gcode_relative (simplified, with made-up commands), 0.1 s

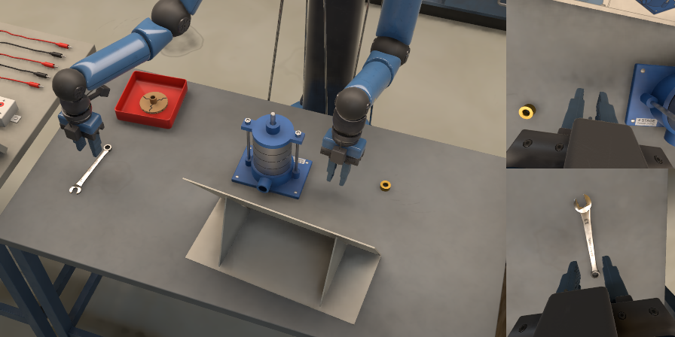R 627 -447 80, 0 0 -100, -10 -99 0, 36. L 504 167 57, 21 -2 -98, -11 -99 0, 22. Base. Camera 1539 325 1426, -57 -21 -79, -32 95 -1

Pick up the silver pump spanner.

T1 G91 G1 X-0.6 Y-0.4 Z-0.1
T2 G91 G1 X0.5 Y0.1 Z-0.2
